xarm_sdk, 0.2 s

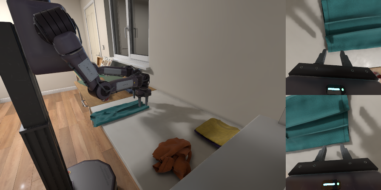R 535 -78 854, -5 0 -100, 99 -11 -5, 46. L 579 75 855, -5 0 -100, -98 19 5, 46. Base. Camera 38 -808 1305, 52 76 -39, 82 -57 -1
right.set_servo_cartesian([534.8, -77.9, 853.7, -176.9, 0.6, 83.7])
right.set_gripper_position(354)
left.set_servo_cartesian([578.6, 75.2, 855.3, 177.0, -0.5, -101.1])
left.set_gripper_position(353)
base.move(0.0, 0.0, 0.0)

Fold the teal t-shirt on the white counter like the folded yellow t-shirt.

right.set_servo_cartesian([561.1, -68.2, 853.6, -176.0, 0.0, 87.3])
left.set_servo_cartesian([580.2, 78.0, 852.0, 176.1, 0.0, -94.6])
base.move(-0.1, 0.0, 0.0)
